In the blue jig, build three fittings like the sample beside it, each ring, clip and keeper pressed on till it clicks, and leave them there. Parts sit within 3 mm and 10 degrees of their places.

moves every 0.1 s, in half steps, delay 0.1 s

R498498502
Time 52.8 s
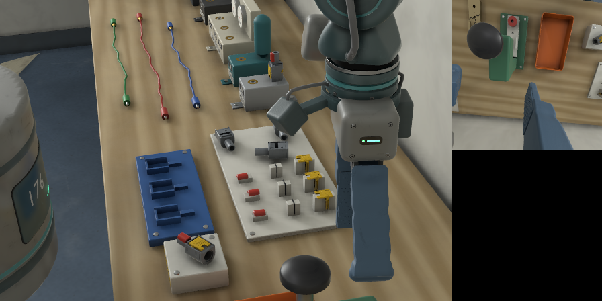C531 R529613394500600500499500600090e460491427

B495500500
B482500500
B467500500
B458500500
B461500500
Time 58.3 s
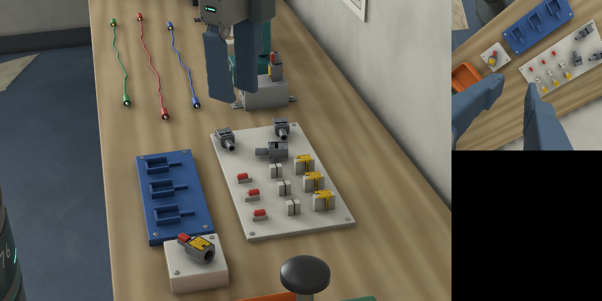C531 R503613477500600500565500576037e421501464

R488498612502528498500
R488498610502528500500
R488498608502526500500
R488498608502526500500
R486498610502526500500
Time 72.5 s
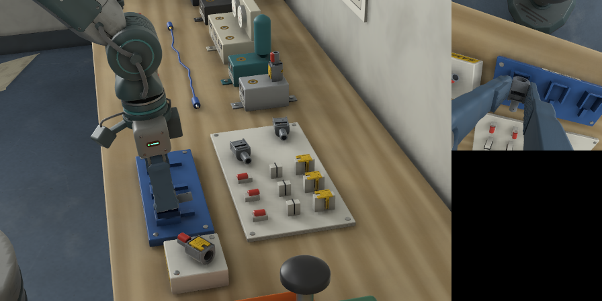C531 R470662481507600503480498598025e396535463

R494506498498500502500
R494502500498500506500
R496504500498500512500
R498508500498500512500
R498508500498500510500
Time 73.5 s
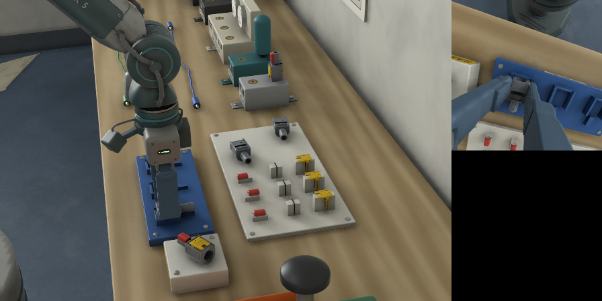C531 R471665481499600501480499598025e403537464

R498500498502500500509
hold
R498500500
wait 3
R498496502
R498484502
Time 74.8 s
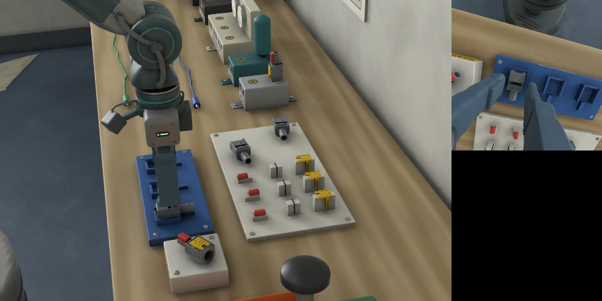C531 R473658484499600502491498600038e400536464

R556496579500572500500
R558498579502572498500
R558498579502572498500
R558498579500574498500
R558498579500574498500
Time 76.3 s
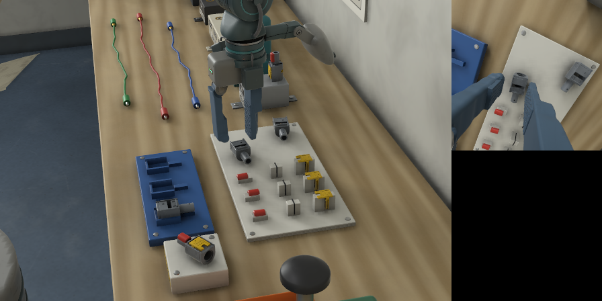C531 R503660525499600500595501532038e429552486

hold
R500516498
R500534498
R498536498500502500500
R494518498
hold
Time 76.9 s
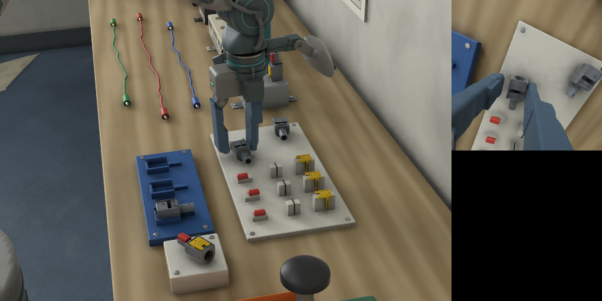C531 R504666525499600500595501531038e431553487

R496498498
R498498498
R498498498502500500463
hold
hold
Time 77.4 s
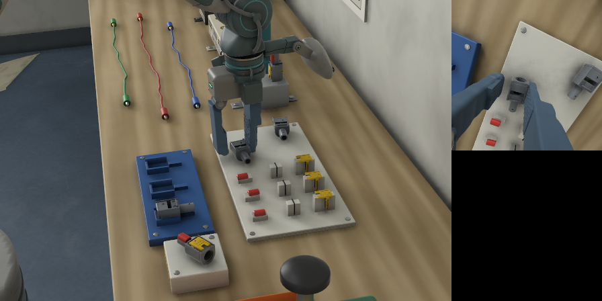C531 R503667525499600501595501531038e431553487

hold
hold
hold
hold
hold
R498476498
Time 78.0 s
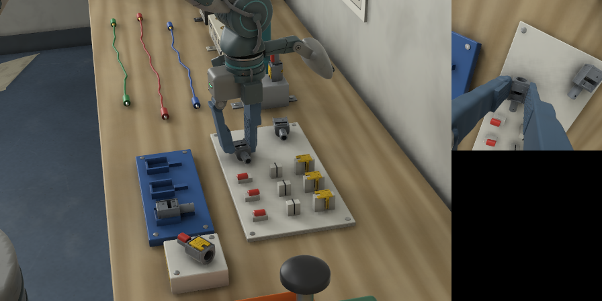C531 R503667525499600501595500531025e431553486

R496454496500494500500
R480434484498468498500
R459436469496440498500
R435452453496422498500
R419476440496416498500
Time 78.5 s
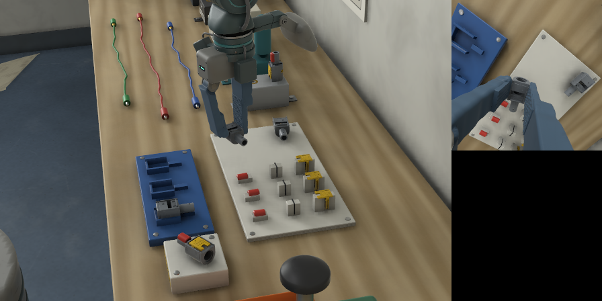C531 R498655521501600499582500557025e424548483

R411492434498414498500
R407496434498412498500
R409502434498412496500
R413508438498414496500
R431520451500428498500
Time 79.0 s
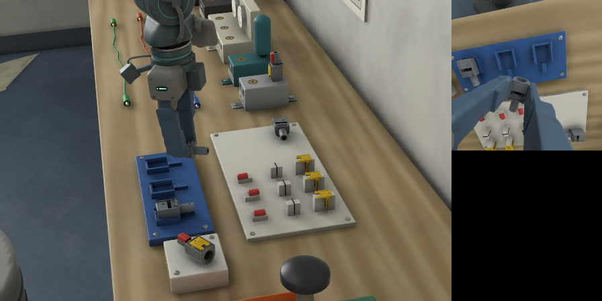C531 R476654505506600500519499598025e403537471

R455532467500444500500
R478534484500464500500
R490524494498478500500
R496510498500488500500
R498502500
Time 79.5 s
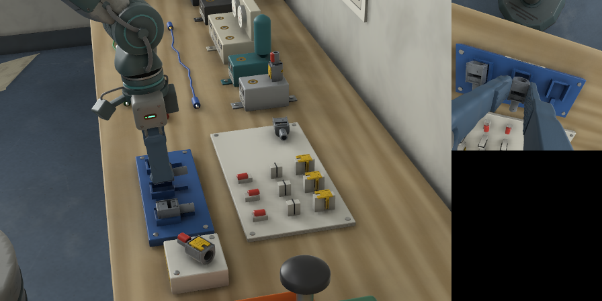C531 R467661499506600502481499598025e397535467

hold
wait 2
R498506498
R496516498
R494514498
R492506498
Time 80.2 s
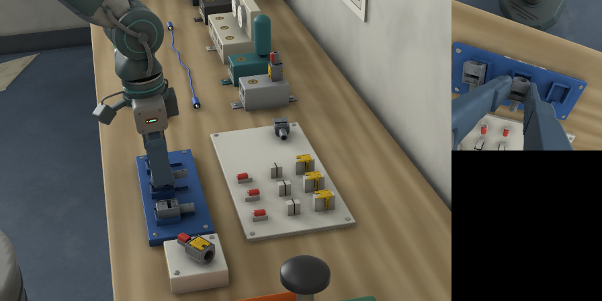C531 R467663499506600503480498598025e398536468

R494502498498500504500
R498504498498500510500
R498508498498500514500
R498508498498500512500
hold
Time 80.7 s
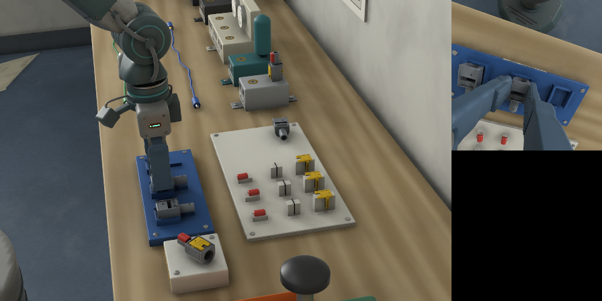C531 R467665499500600502480498598025e402537469

R498500500
hold
hold
R498500500500500500510
R498500500500500500509
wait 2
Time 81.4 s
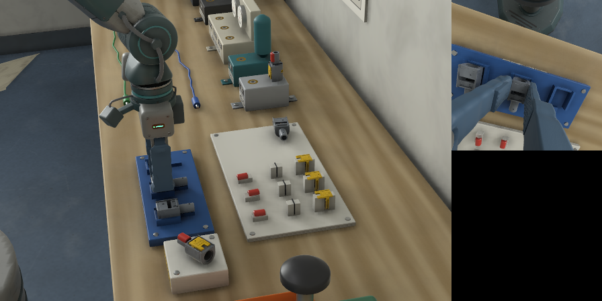C531 R467665499498600501480499598027e403537470

hold
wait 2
R498494500
R498482502
R498462502
R514454512500486500503
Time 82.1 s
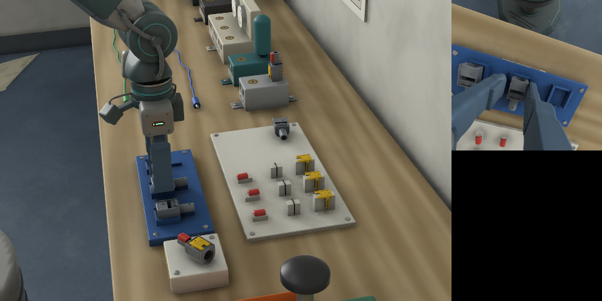C531 R467663500498600501480499598035e403537470

R539460533500464500500
R565476557500444500500
R578490572500432500500
R584496576500428498500
R586498576500428498500
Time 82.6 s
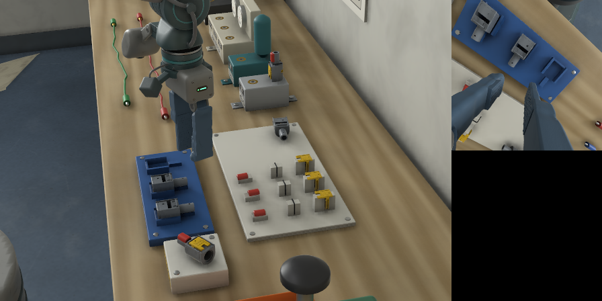C531 R481657512498600500442499582038e409539474

R586496576502428498500
R586498576502428498500
R586498576502428496500
R586498578502430496500
R577500570502436498500
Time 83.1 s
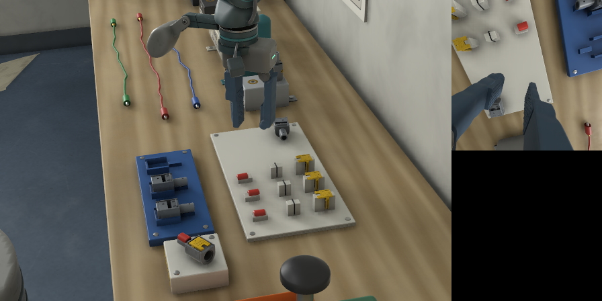C531 R503657532499600500405499531038e427551487

R563506555502448498500
R541510537500462498500
R522512518500476498500
R508510508502486498500
R502504500
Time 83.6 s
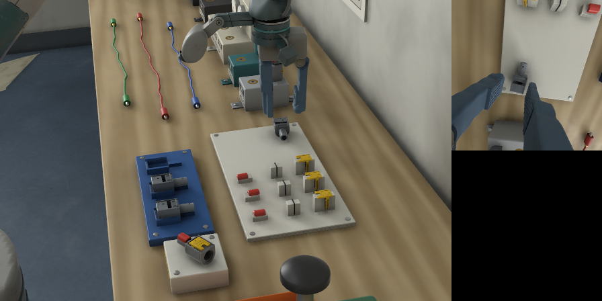C531 R516660543499600500400499494038e439563496

hold
hold
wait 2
R496504498498500500500
R492512500
R492522500
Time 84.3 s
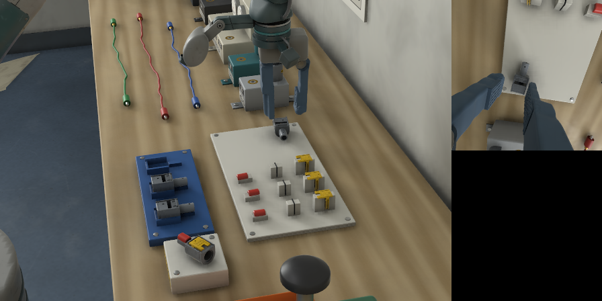C531 R516660543500600500400500493038e439563496

R496528498
R502524498
R504516498
hold
hold
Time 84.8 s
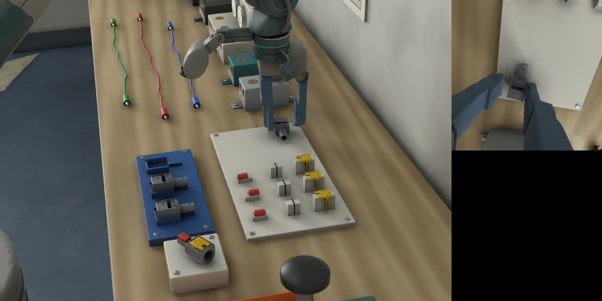C531 R516667543500600500400500493038e441565497

R498496498
R498498498500500500463
hold
hold
hold
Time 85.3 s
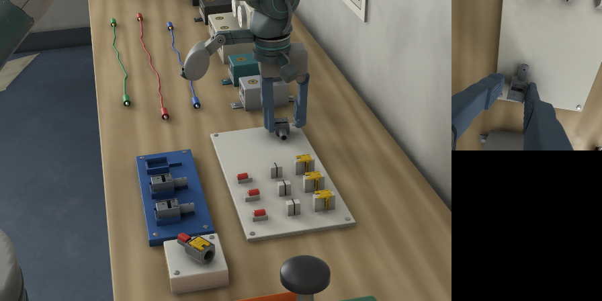C531 R516667543499600499400499493033e441565497

hold
hold
hold
hold
R498474498
R496452496500496500500
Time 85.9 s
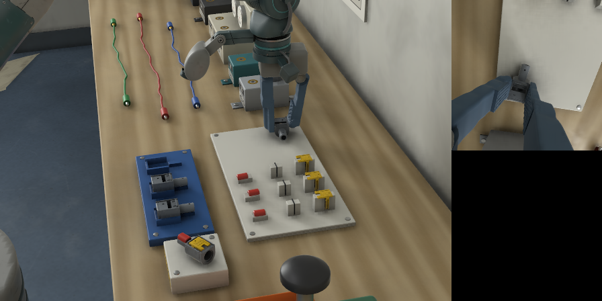C531 R516667543499600499400499493025e441565497

R478432486498472500500
R457432473496444500500
R429450456496426498500
R409476444496418498500
R397492436496416498500
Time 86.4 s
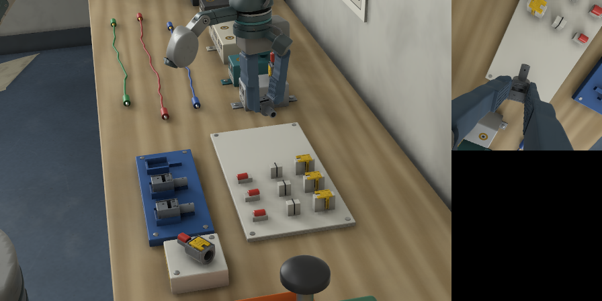C531 R506654537501600498411500454025e432555492

R397496436494416498500
R397498438494416498500
R397498438496416498500
R397500438496416498500
R401506440496418498500
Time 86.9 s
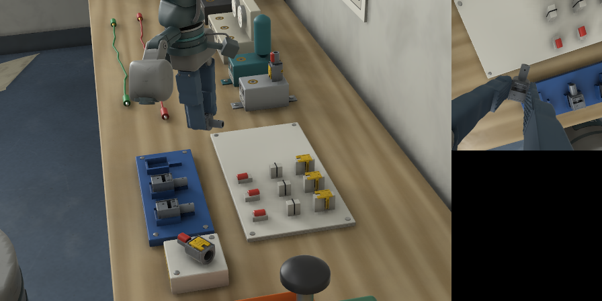C531 R480653521506600498466500406025e410541479

R423520454498430498500
R449532469500446498500
R474534483500466500500
R488526492498478500500
R496512498
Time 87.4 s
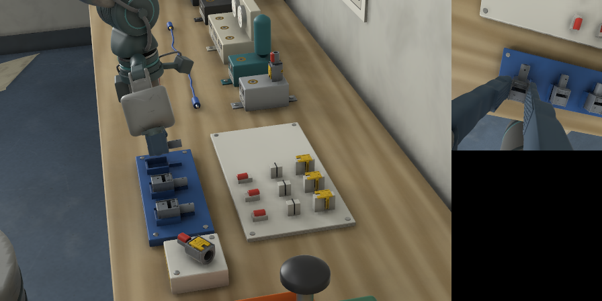C531 R465660512508600501517499401025e398536472

hold
hold
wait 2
R500506494502498500500
R498514492
R496514492500498502500
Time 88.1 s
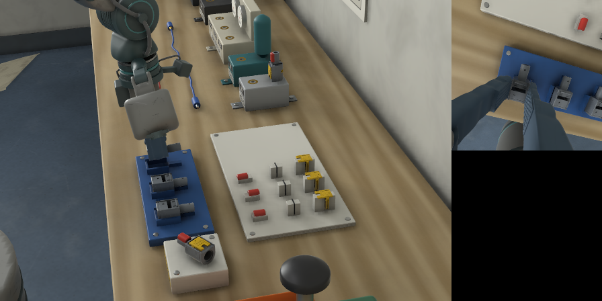C531 R465661512508600501519499402025e399536472

R494506496
R496504498500500506500
R496504498500500510500
R500506498498500512500
R500506498498500510500
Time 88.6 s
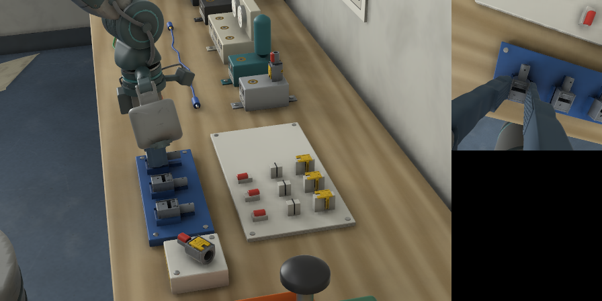C531 R465664511504600501519500402025e402537473

hold
hold
hold
hold
R498498500500500500510
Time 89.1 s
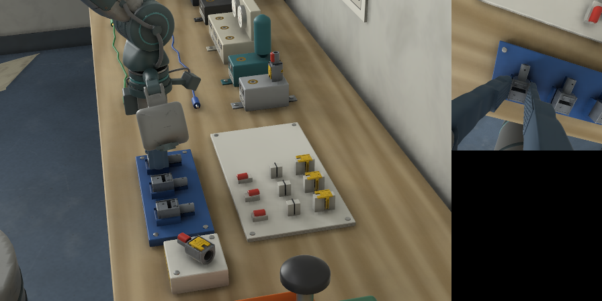C531 R465665511499600500519500402025e404538474

R498498500500500500509
hold
hold
hold
R500494496
R500490496
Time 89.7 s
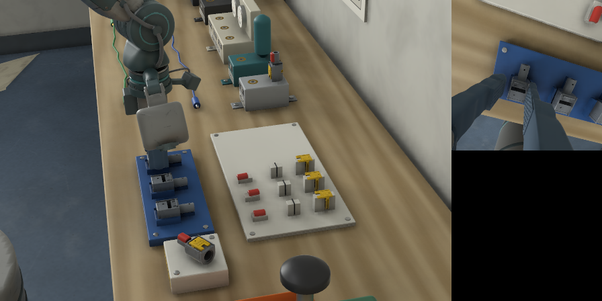C531 R465665512499600500519500402035e404538475

R500472496
R502458496500506500497
R520458488500532500500
R542472481500562500500
R557486475500580500500
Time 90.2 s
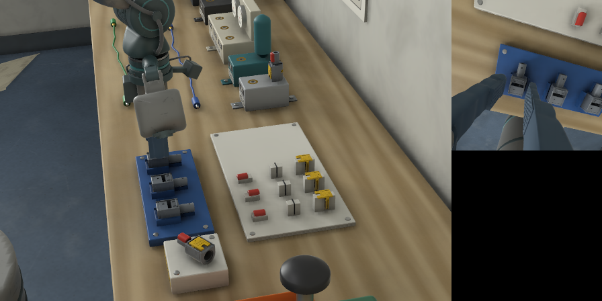C531 R467659510499600500511500401034e402537472

R561494475500582500500
R561496473500582500500
R561498473498582500500
R559498473498582500500
R561498475500582498500
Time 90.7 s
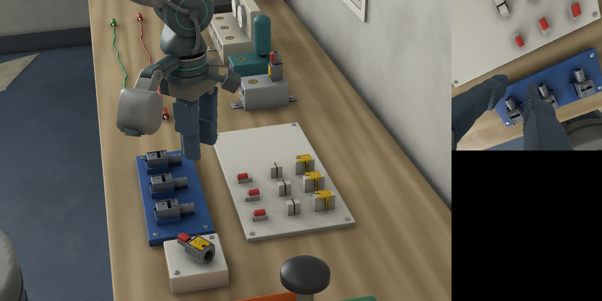C531 R482657504499600500443499418032e411540473

R561498473500582498500
R559498473500582500500
R559498473500582500500
R561498475500582498500
R561498475498582498500
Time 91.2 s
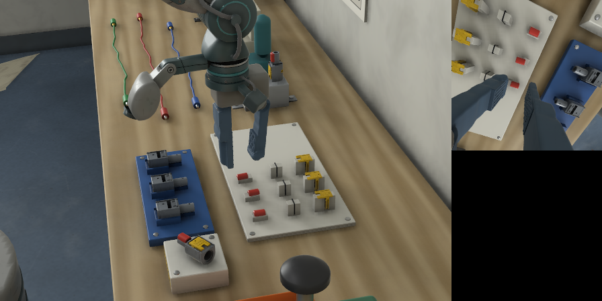C531 R500657497498600500401499485032e423545472

R561498473498582498500
R561498473500582498500
R561498473500582498500
R561498475500584498500
R561500475500584498500
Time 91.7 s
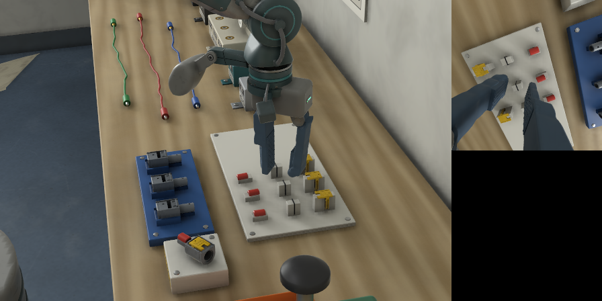C531 R514657492499600500413499548032e432550472

R559500475500582498500
R557502475500578498500
R548504479500566498500
R536508485500552498500
R520508490500536498500
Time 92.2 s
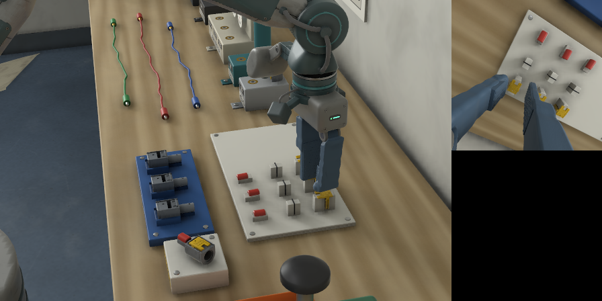C531 R529658486499600500464500593032e443558470

R508508494500522500500
R502502498500510500500
hold
R498498500
hold
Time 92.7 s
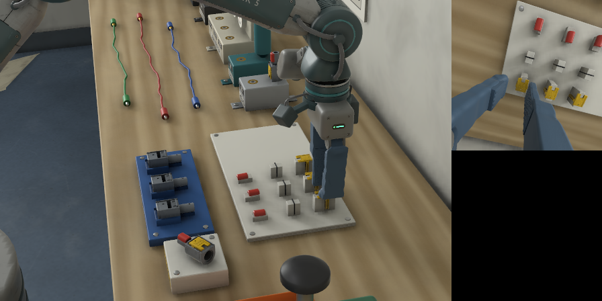C531 R532660484499600500483500598032e446560470

hold
hold
R498502502
R498510506
R498520504
R498524500
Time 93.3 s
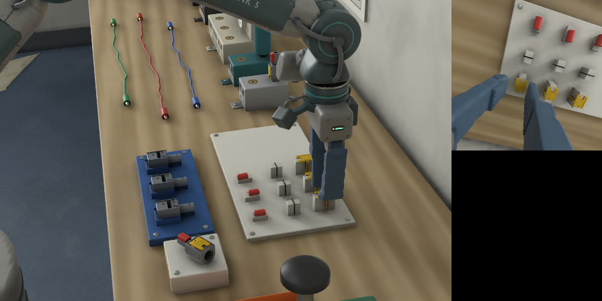C531 R532662485499600500482500598032e446560470

R498518496
R498508496
hold
hold
R498498498500498498469
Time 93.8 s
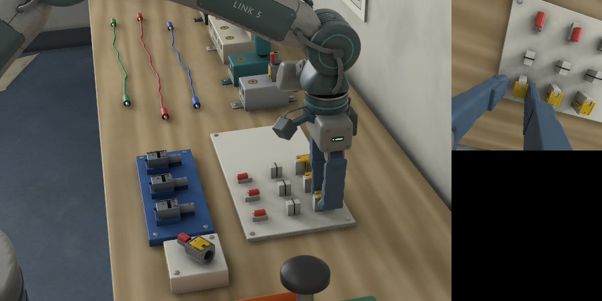C531 R532666485499600500482500598032e447561470

hold
hold
R500496500
hold
hold
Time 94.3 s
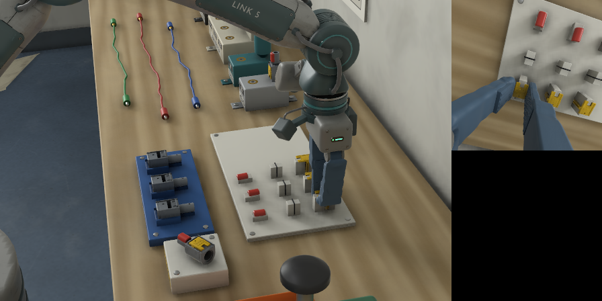C531 R532666485499600500481500598020e447561470

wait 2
R498486500
R498472500
R498458500
R494452498
R468452495
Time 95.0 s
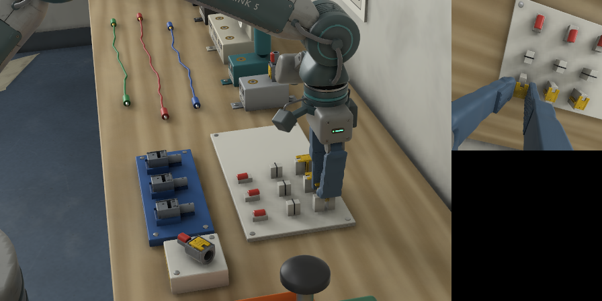C531 R532661485500600500481500598020e446560470

R436456493
R408470492502502500500
R394486492
R386496492502500502500
R384496492
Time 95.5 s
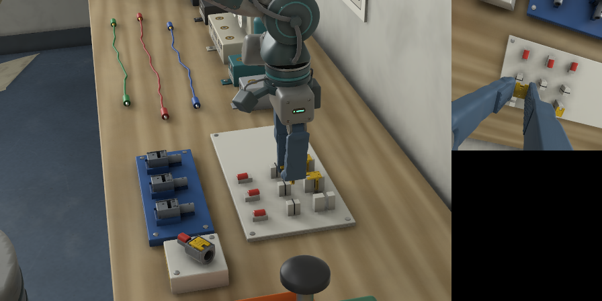C531 R516653484500600501482500598020e430548468

R386496490
R386496490
R386498492
R390500492502500502500
R408506492
